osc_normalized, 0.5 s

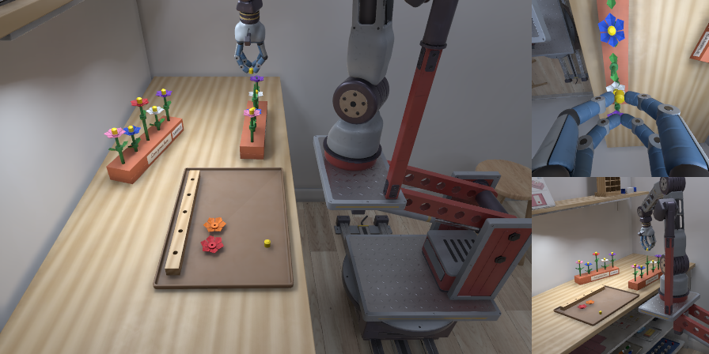R 609 -235 234, -1 -16 -99, 100 -5 0, 12, tips 18 -15 146, 18 13 146, -18 6 147, -18 -7 146. Base. Camera 576 927 658, -1 -80 -60, -100 1 1

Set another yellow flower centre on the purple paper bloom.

[-0.126, -0.564, -0.132, 0.000, 0.000, 0.000, 1.00, 0.000, 0.000, 0.000, 0.000, 0.000, 0.000, 0.000, 0.000, 0.000, 0.000, 0.000, 0.000, 0.000, 0.000, 0.000]
